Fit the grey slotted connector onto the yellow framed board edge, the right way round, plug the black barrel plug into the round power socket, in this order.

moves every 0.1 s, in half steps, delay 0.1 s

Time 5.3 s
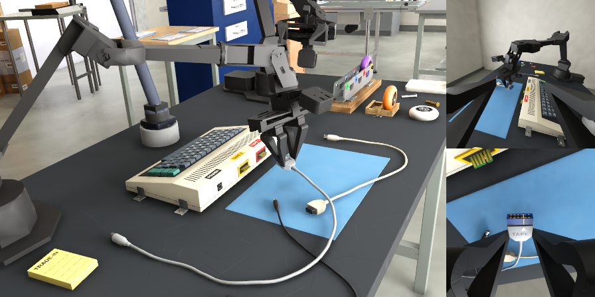C524 R526602447513598484571503570029 L542554510462509408408490537066

R465490505504464491500
R472490513504478491500
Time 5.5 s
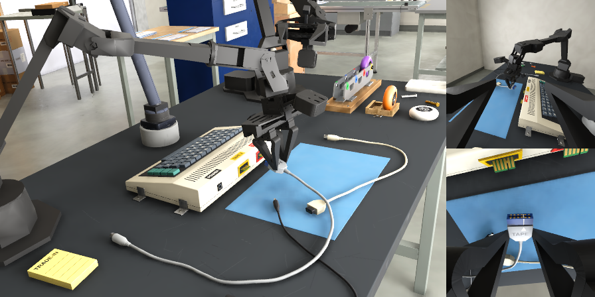C524 R522604446514598486562503579029 L542554510462509408408490537066

R474482519503486489500
R478468521
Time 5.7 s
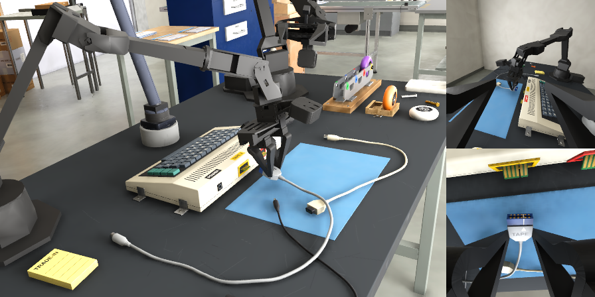C524 R519608447514598487557503582029 L542554510462509408408490537066

R482458521
R487454517
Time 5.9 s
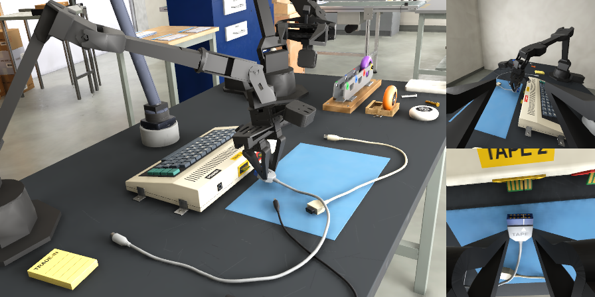C524 R517609448514598487555503583029 L542554510462509408408490537066

R492452514
R497452511
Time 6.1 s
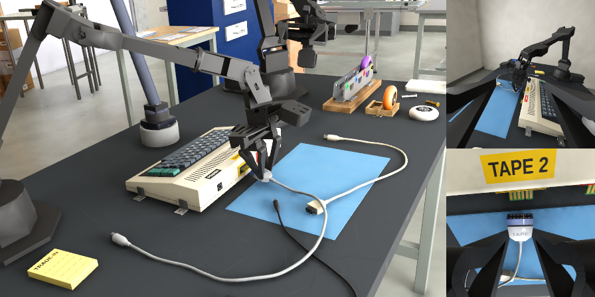C524 R515609449514598487555503583029 L542554510462509408408490537066

hold
hold
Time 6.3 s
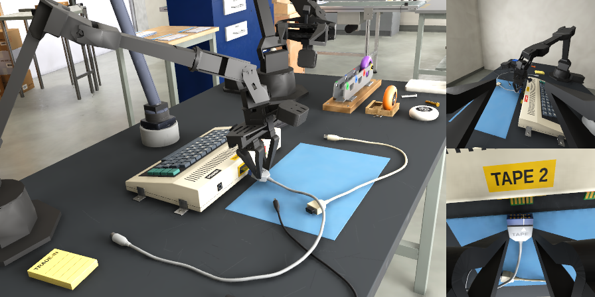C524 R514609449515598487555503583029 L542554510462509408408490537066

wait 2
R518470498502500492500
R530486491500500493500
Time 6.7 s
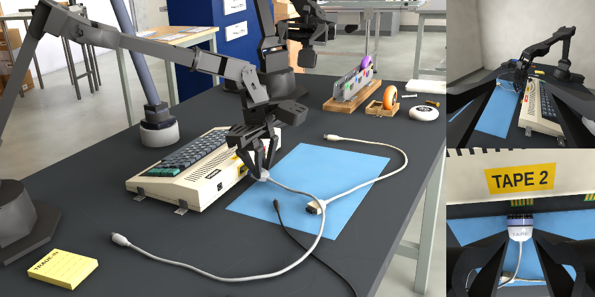C524 R514609450515598487555503583029 L542554510462509408408490537066

R540492484
R547502480499498491500
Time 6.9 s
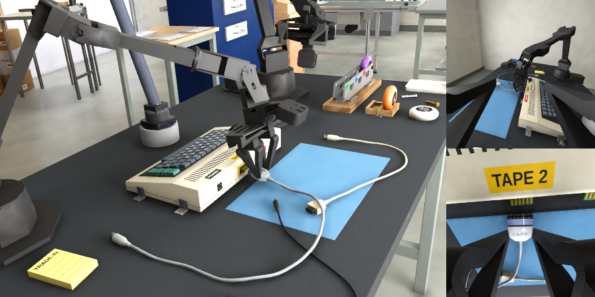C524 R515609449515598487555502583029 L542554510462509408408490537066

R540506482
R534506486
